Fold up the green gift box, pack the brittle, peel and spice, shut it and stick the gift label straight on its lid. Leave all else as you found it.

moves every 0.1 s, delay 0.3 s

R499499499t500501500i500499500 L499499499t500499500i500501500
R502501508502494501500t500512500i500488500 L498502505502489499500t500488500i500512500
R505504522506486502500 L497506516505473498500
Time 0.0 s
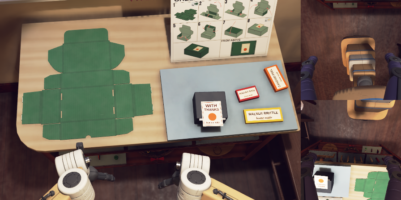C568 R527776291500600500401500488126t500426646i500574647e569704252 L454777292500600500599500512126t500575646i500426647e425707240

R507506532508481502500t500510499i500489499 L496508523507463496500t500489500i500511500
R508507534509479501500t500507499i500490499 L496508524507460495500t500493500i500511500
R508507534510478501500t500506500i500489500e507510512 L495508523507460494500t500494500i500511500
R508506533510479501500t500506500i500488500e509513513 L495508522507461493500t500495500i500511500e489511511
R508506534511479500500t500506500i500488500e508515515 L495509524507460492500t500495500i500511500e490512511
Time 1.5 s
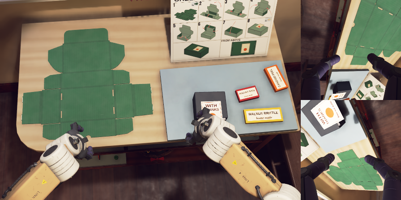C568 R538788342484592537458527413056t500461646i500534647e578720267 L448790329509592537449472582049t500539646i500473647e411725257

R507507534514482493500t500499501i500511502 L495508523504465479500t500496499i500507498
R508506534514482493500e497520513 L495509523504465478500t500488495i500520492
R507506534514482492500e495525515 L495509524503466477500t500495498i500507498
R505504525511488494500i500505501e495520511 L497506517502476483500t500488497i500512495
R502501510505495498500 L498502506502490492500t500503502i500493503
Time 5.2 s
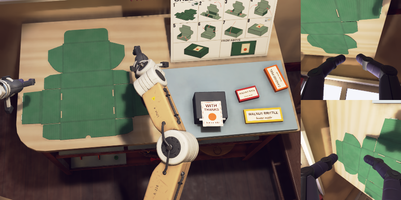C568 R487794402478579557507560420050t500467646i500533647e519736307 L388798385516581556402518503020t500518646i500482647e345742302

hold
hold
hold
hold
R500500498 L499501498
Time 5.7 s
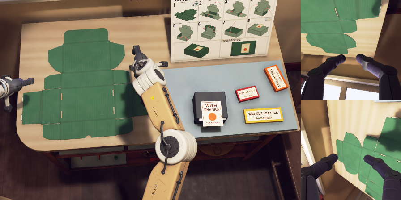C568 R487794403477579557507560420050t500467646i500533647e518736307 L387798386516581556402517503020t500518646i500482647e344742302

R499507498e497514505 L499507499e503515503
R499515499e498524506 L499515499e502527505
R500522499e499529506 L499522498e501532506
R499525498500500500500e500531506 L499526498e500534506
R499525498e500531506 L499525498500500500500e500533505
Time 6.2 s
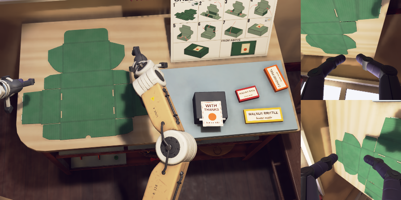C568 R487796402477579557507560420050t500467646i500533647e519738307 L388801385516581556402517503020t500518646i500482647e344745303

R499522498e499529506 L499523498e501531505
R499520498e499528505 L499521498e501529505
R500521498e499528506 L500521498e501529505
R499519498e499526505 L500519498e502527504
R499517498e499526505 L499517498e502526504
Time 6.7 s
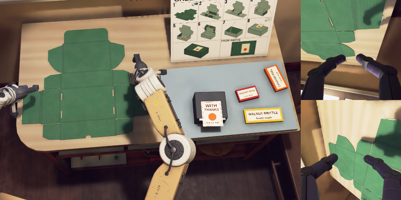C568 R487810403477579557507560420050t500467646i500533647e521754309 L387815386516581556402517503020t500518646i500482647e343762305

R499512498e498524505 L499513498e503524504
R499505498e497517504 Le503516503
hold
hold
R499499498
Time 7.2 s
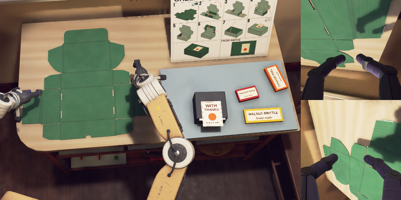C568 R487820402477579557507560420050t500467646i500533647e523767311 L387825385516581556402517503020t500518646i500482647e342777307

hold
hold
R499505504 L499506504
R498515512 L500515512
R498522517 L500522518
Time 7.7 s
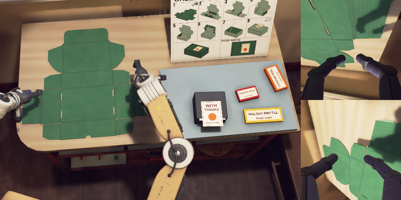C568 R487820402477579557507560420050t500467646i500533647e523769311 L387824385516581556402517503020t500518646i500482647e343778308

R498524519 L500524520501500500500
R498522518 L500523519
R498522517 L501522518
R498519513 L500519513
R498514505 L500514505
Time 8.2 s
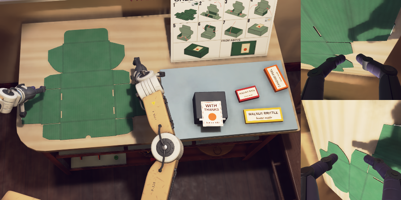C568 R487830411477579557507559420050t500467646i500533647e515774316 L388835394516582555402517503020t500518646i500482647e348782309

R498511498 L500511499
R499510495 L500510496
R499507495 L500508496
hold
Lt500502501
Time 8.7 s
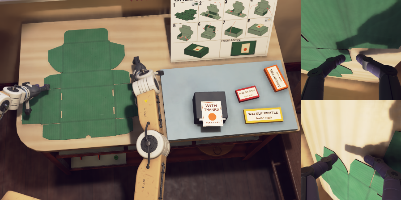C568 R486840416477579557507560420050t500467646i500533647e504782319 L388844400516581556402517503019t500518646i500482647e357786310

Ri500504501
L501505495499500499500
R498501493i500505501 L501505491t500503502
R498500487i500506501 L501504483
R497499478 L498503475
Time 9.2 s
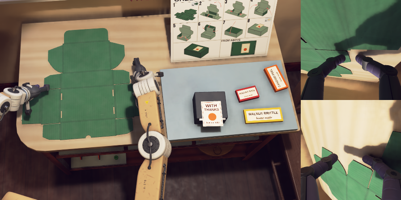C568 R486841416477579557507560420047t500467646i500530646e505783319 L388844400515581557401516503019t500517645i500482647e356787310

R494498471i500509501 L493503470t500505502
R492498468i500510501 L491503467e467506495
R491499467i500509501 L490503466t500506502
R491500467i500508501 L490503466
R491501468 L491503467t500507502
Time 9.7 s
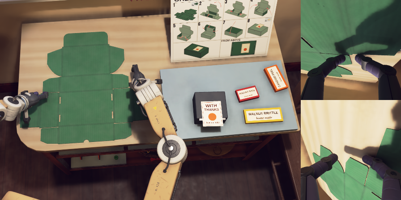C568 R484841406478579558507560421048t500467646i500531646e519781316 L387844390516580558401517503017t500516646i500482647e343790309

R491501467i500508501 L491503467e479498493
R491501467 L490503468e479490492
R492501468499499500500 L490503468498499500500e481487492
R491501468 L491503468t500507502e483484492
R493501472i500508501 L492504471e487488493
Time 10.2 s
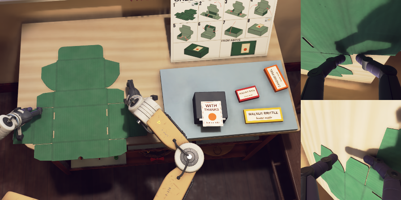C568 R480840390478578558507561421049t500467646i500532646e532781310 L383844373516580558402517503019t500518646i500482647e329791305

R494501478 L493504477t500506501e490493495
R496501487i500509501 L495504486t500506501e495497497
L497504493e498499499
R499501497
hold
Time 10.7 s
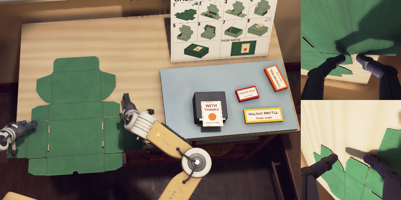C568 R476840376477578558507561421048t500467646i500532646e537781306 L380844360516580558402517503020t500518646i500482647e320783301

Lt500506502i500502500
R499493500 L494494504498499499500t500498501i500506500
R497481502i500510501 L487479515496498496500t500497501
R492475500498499502500i500505500 L484473520493495490500t500495500i500506500
R486480493495498505500i500496499 L485482514488490483500t500494500i500506500
R482490487492498507500i500493499 L487491510485487478500t500494500i500506500
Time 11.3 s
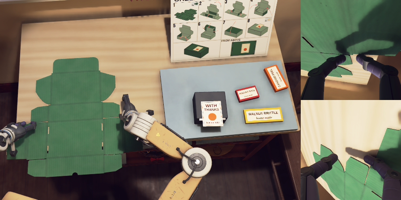C568 R476840376477579557507560420050t500467646i500533647e537780306 L380844359516581557402517502019t500518645i500483647e320782300

R479497483491497508500 L489495508484486477500t500495500i500506500
R478501481490496509500i500496500 L489495508484486477500t500494500i500505500
R478502481490496509500 L489495507484486477500t500494500
R478502482490496509500 L489497507484486477500t500496498i500506497
R478502481490496510500 L489497507484486476500t500487494i500520490
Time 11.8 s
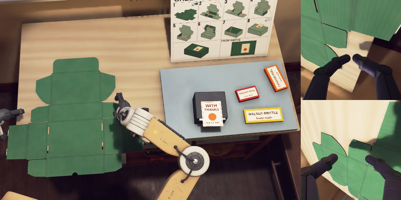C568 R468832371468582548505552415052t500467646i500535647e534777307 L372836368533584542414546477001t500510646i500492647e315782297

R479502481490496510500 L489497507485487477500t500494497i500510496
R479502481490496510500 L489497507484487477500t500496499i500506498
R478502481489496509500 L493497505485488476500t500497499
R478502481490496509500 L497498503487489477500t500497498i500506497
R478503481490496510500 L501500500489491477500t500497498i500505497
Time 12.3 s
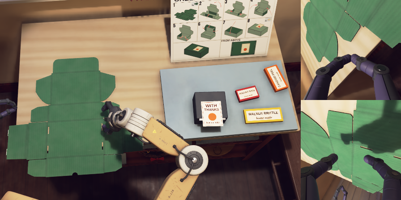C568 R456834361451582529503535407050t500467646i500533647e534780308 L366834372560574530450564441000t500507646i500495647e315786298

R479502482490496510500 L504500499491493477500
R479503482490496509500e495510504 L505501498492493476500e498525498
R479503481490496509500 L507501497492493476500
R478503480490496510500 L506501497491493476500
R479503481490496510500 L507501497491493476500t500497499
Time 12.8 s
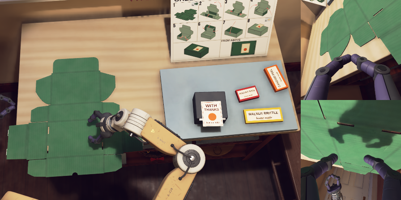C568 R443836350435576509506517402050t500467646i500533647e532786310 L365833374583548528492560420000t500508646i500495647e317793300

R485502486492497507500 L505501497494495482500
L502500497498498492500t500498498
R499499498 L502498497i500504498
hold
hold
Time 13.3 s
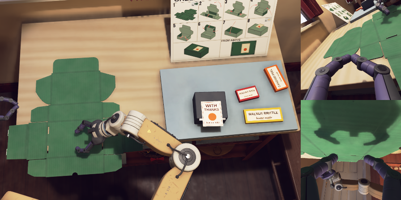C568 R433837341425566493511501401050t500467646i500533647e529793312 L368833375593518534523544413000t500508646i500495647e316809297

hold
R501499499 L502498497
R502499500 L503497497
hold
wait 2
B499504496
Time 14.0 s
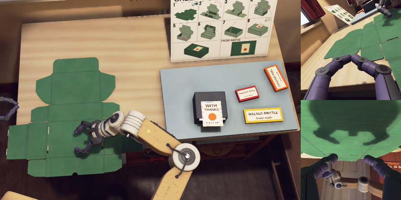C568 R432838341424565491511500401050t500467646i500533647e529793312 L369833374593514534525543413000t500508645i500495646e316809296

Lt500498499 B498510487
R499499498 B497514482
B498510487
hold
hold
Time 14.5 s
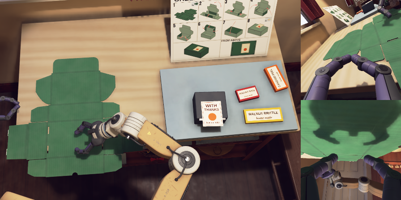C568 R432838340424565493509500400050t500467646i500533647e529793309 L370833375594515532523543413000t500508645i500495646e315809298

hold
L501498497
hold
hold
R500511498
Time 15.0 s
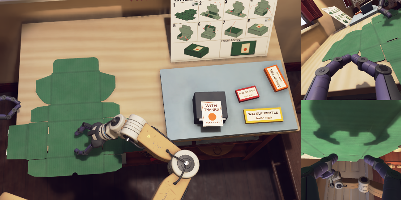C568 R432838339424565494507500400050t500467646i500533647e528793306 L370833376594514530522543412000t500508645i500495646e314809299

R499521497
R499519498
R500512499501500500500
R501506498506500501500
R501506497512500500500
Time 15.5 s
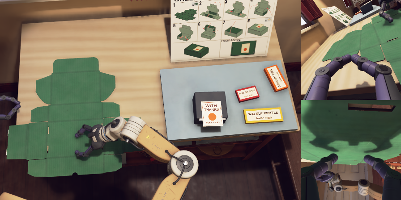C568 R432844339424565494507500400050t500467646i500533647e528796306 L370833375594515530522543412000t500508645i500495646e314809299

R501505497515501499500
R501505497515501500500
R501505497515500500500t500499500
R501505498516500500500
R501505498516501500500i500499502
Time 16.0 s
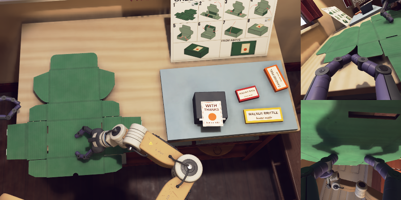C568 R431844338422563506507517402050t500467646i500534646e532798304 L370833375594514530522543412000t500508645i500495646e315809299

R501505498514501499500 L503498498500501500500
R501505500509501499500t500499501 L515499498500506499500
Ri500499502 L527500498501510497500
L532500498501511497500
L533500497501510498500
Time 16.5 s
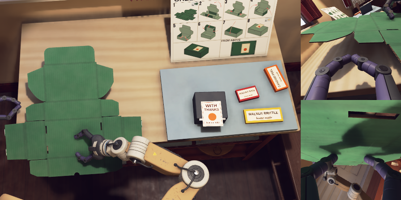C568 R432843337421558520507541409050t500467646i500533646e537801299 L371833375594514530521543412000t500508645i500495646e315809300

L534499497501507498500
Rt500499500 L534499497500505498500
L532499498500504498500
L530499498501503498500
L518499498
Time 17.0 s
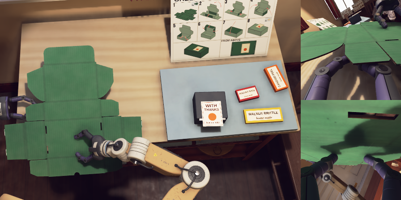C568 R432843337421557521507543410050t500466646i500533647e537801299 L390833374599509511506544410000t500508645i500495646e330805307

L506499498
Lt500490495i500514492
Rt500499500 Lt500487494i500518490
L499498499500500500500i500518490
Lt500488495i500518491
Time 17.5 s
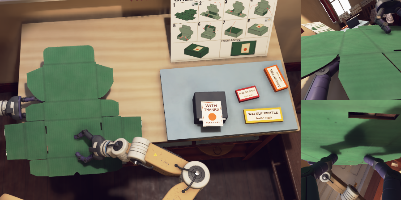C568 R432843337421557521507543410050t500466646i500533647e537801299 L400833373599507507504544410000t500508645i500495646e338806309

R501506503500501499500 L500497498502500500500t500486494i500520489
R501507503497501498500i500500501 L501494496505501501500t500487495i500519491
R501507504493502498500 L500494497509501503500
R501508505489502498500 L500499499514502504500
R501509505486501498500 L501503499517503505500t500484492i500524486
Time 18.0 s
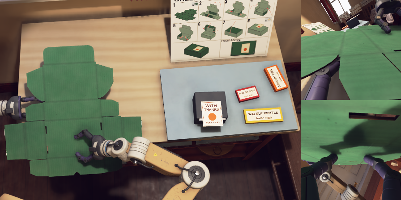C568 R432843337421557520507542409050t500466646i500533647e537801299 L400833373599507507503546411000t500506645i500496646e337806309

R501509504484501497500 L501503498518504507500t500482490i500528483
R501510503485502497500i500499500 L501503497517505508500t500479488i500531480
R501510502485502497500 L501502496517507508500t500477486i500534476
R502509501485501497500t500497501 L502501495516508507500t500475484i500537473
R502509501485501497500 L502500495516508508500t500474483i500538471
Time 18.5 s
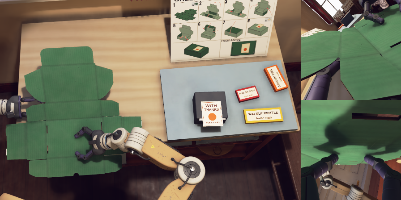C568 R431843338421561507508521403050t500468645i500534647e534799302 L400835373599515505493568427000t500506645i500496646e335805309

R501508500487502497500t500496501i500498499 L502498493516509508500
R501507499489503497500 L503495491515510508500
R501507499491505498500t500496502 L503493489514510508500
R500506498492506498500 L502492488514511508500
R499506497493509498500t500495502i500501500 L502492487513512508500
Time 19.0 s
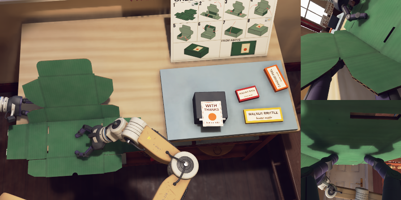C568 R431844339423563494507500400049t500468645i500533647e528798306 L400837371596528497473584453000t500506645i500496646e337800310

R498507496495512498500t500494501e503503498 L502492486511511508500
R498507496496514499500t500493501e505506496 L503493485510511508500
R497507496496517499500t500492501e504509496 L503494484509510508500
R496507498497519499500t500491502 L503496484507509509500
R496507498497519498500t500490502 L502498484505507509500
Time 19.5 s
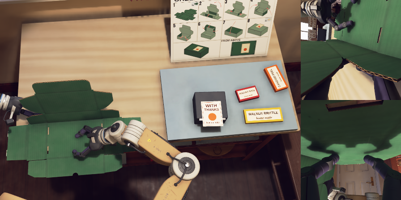C568 R430844339422563502491493401047t500470646i500533646e529799305 L401834366589544487454587481000t500506645i500496646e336792310

R496507498497519499500t500489502 L501499485503505508500
R496508499497517499500t500488502 L501499487502503507500
R497508500497515499500t500488502 L501501488501501507500
R498508500497511499500t500487502 L500502489501501506500
R500507500497504499500t500486502 L500500497499499500500
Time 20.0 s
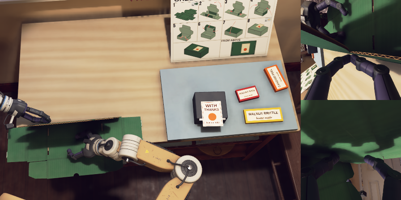C568 R427844339427562527459491409047t500470645i500533646e531802304 L402834359579558482440580497000t500505645i500496646e335782309

R503507499497495499500 L499496511497496491500
R505508500498489499500t500486502 L497496519494493487500t500477486i500535475
R506508500498486499500t500485502 L497499519492490487500t500483490i500527482
R506508500497486499500 L498502516490488489500t500490494i500518489
R506507500497487499500t500485502 L498504513489488490500t500497497i500509495
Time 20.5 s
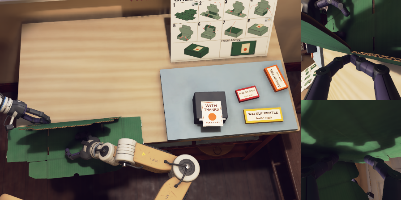C568 R427844339429563531454491412048t500469645i500533646e529802305 L401833360581556483443582494000t500505645i500496646e334781309

R506507500497488499500t500484502 L499505511488487491500t500495497i500510495
R505508501497489499500 L499505509488487492500t500484491i500524485
R504508501497490499500 L497505508488488492500t500477487i500533478
R504508500497493499500 L495506508487489493500t500482491i500526484
R503508500497496499500 L490507508488491494500t500487494i500521489
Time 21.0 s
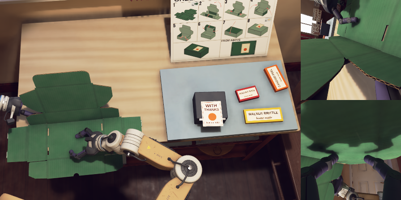C568 R429844339423563513477492403049t500468646i500533646e531801304 L401835369593537494463587466000t500507645i500495646e334794310

L486506507489492495500t500488495i500519490
L479505504493494498500t500487494i500521489
L469503500498496502500t500483492i500526486
L467500498504498505500t500481490i500529482
L474497498508501507500t500478488i500533479
